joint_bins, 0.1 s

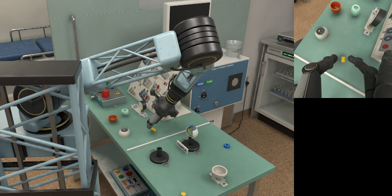R joints 105 66 57 117 140 -38 -171, 422 -380 55, 32 41 -86, 79 -61 0, 30, tips 0 -28 176, 30 121 160, 0 25 179, -30 124 157. Torso joints 618. Base. Camera -779 -287 790, 89 -4 -45, -5 -100 0

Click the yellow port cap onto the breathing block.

128 128 128 128 128 128 128 31 128 131 128 128 128 128 128 128 128 128 128 128 128 128 128 128
